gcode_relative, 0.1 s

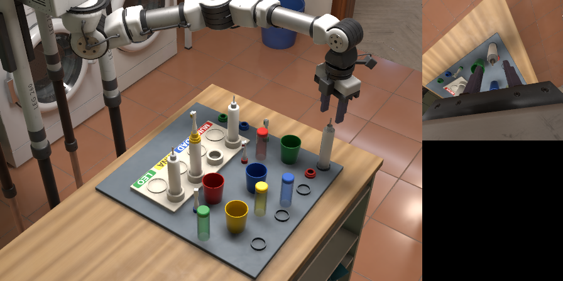R 888 181 201, 0 0 -100, 94 -35 0, 44. Base. Camera 1347 -955 1151, -45 61 -66, 81 59 -1

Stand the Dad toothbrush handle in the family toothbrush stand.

G91 G1 X0.1 Y0.2 Z-18.1
